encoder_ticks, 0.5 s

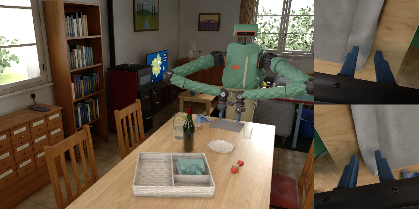R joints 74 40 -105 131 61 -80 9, 493 -76 35, 4 0 -100, 100 -6 4, 31. L joints 78 38 -109 130 62 -77 4, 501 68 34, 4 0 -100, -100 6 -4, 30. Torso joints 702. Base. Camera 2655 320 811, -87 -40 -30, -42 91 0
2891,2505,850,3543,2737,1137,2153,31,2933,2485,809,3529,2753,1172,2088,30,702,0,0,2048

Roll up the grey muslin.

2878,2502,840,3550,2696,1134,2172,30,2920,2484,800,3536,2715,1171,2106,30,702,0,0,2048
